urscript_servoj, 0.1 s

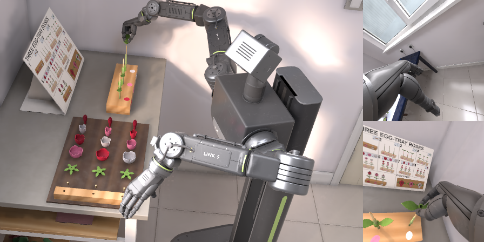R joints 59 113 -79 68 131 -42 -4, 292 -753 210, 26 23 -94, 67 -74 0, 3, tips 13 28 104, 13 48 106, 5 38 52, -8 36 47, -18 35 43. L joints -18 131 32 118 93 -65 73, 484 271 353, 0 0 -100, -94 -34 0, 81, tips 13 10 103, 18 -89 104, 3 -90 105, -11 -90 102, -24 -88 86. Torso joints 688. Base. Camera 726 1116 1402, -28 -71 -65, -95 29 10
servoj([1.0337, 1.9767, -1.3776, 1.1877, 2.2792, -0.7253, -0.0620]) # right
rq_move(245) # right
set_thumb([0.013, 0.028, 0.104]) # right
set_index([0.013, 0.048, 0.106]) # right
set_middle([0.005, 0.038, 0.052]) # right
set_ring([-0.008, 0.036, 0.047]) # right
set_little([-0.018, 0.035, 0.043]) # right
servoj([-0.3082, 2.2886, 0.5663, 2.0584, 1.6199, -1.1385, 1.2824]) # left
rq_move(0) # left
set_thumb([0.013, 0.010, 0.103]) # left
set_index([0.018, -0.089, 0.104]) # left
set_middle([0.003, -0.090, 0.105]) # left
set_ring([-0.011, -0.090, 0.102]) # left
set_little([-0.024, -0.088, 0.086]) # left
set_torso([0.688])
set_base([0.000, 0.000, 0.0000])

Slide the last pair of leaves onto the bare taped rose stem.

servoj([1.0534, 1.9636, -1.4260, 1.1879, 2.2943, -0.6932, -0.0805]) # right
rq_move(255) # right
set_thumb([0.013, 0.036, 0.102]) # right
set_index([0.015, 0.039, 0.103]) # right
set_little([-0.018, 0.034, 0.044]) # right
